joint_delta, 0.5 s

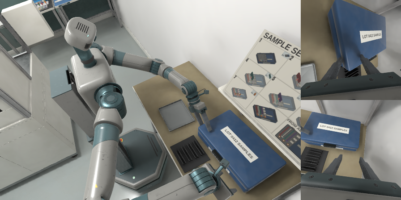R joints 82 117 -89 116 90 -53 -5, 375 -683 219, 50 -2 -87, 6 -100 5, 69. L joints 58 -11 -77 81 56 -63 88, 497 -364 97, 4 -63 -78, 4 -78 63, 74. Torso joints 748. Base. Camera 135 -803 1078, 12 63 -77, 90 -40 -18

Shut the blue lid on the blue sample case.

R500500499500500500500500 L496506499506498501499499 B500500500
